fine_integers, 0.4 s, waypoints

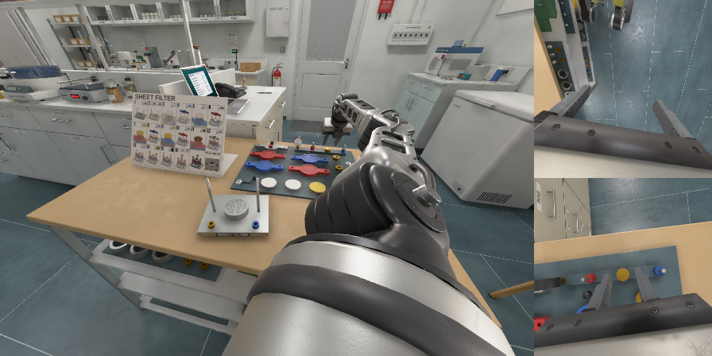R 178 -868 869, 17 -40 -90, -92 -38 0, 40. L 406 224 1171, 0 0 -100, 0 100 0, 110. Base. Head -62 36. Camera 81 -77 1211, 38 -71 -59, -88 -47 0
17769,-86801,86921,23597,-15832,5476,3993,40650,22411,117099,25,-31407,31,11000,0,0,0,-10824,6294

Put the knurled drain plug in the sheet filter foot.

18150,-86984,83692,23596,-15831,5476,3993,40649,22412,117099,25,-31407,32,11000,-15,2,-1,-10818,6293
